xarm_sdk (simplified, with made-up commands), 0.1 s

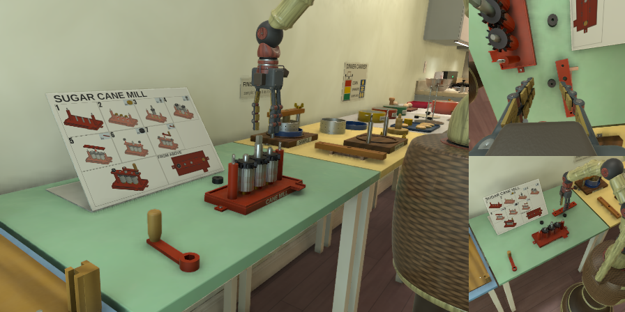R 623 56 160, -1 1 -100, 100 -2 -1, 59. Base. Camera -101 991 355, 65 -72 -25, -73 -68 3
arm.set_servo_cartesian([622.5, 56.2, 159.9, -179.5, -0.5, 89.0])
arm.set_gripper_position(378)
base.move(0.0, 0.0, 0.0)

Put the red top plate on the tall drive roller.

arm.set_servo_cartesian([656.8, 21.5, 133.0, -180.3, 0.0, 93.0])
base.move(0.1, -0.1, 0.0)
